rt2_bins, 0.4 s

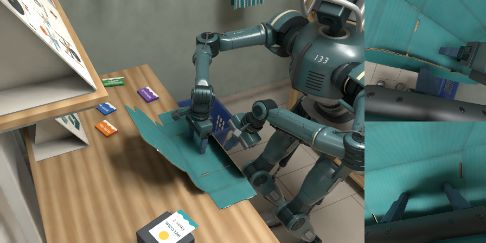R 526 -37 876, 9 0 -100, 2 -100 0, 79. L 457 67 918, 36 -33 -87, 10 -92 39, 0. Base. Camera 996 893 1840, -31 -70 -64, -91 42 -2

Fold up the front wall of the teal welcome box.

0 128 128 128 128 128 128 71 86 127 125 135 127 129 253 128 128 128
